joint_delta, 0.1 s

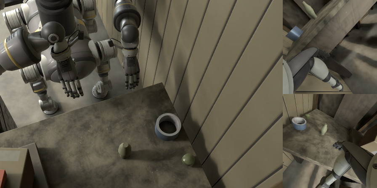R joints 98 37 -65 131 -121 101 -84, 551 -43 971, -15 25 -96, 97 -13 -18, 81, tips 13 -25 95, 17 105 94, 3 106 94, -11 107 91, -25 103 73. L joints 3 16 -3 132 16 -69 3, 469 182 707, 0 -5 -100, -98 21 -1, 81, tips 13 10 103, 18 -89 104, 3 -90 105, -11 -90 102, -24 -88 86. Torso joints 156. Camera 1224 -169 2163, -40 23 -89, 37 93 7

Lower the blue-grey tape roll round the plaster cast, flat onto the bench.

R520453513441476481516500t500497498i500502499m500500500r500500500l500501500 L500500500499501500500500t500500500
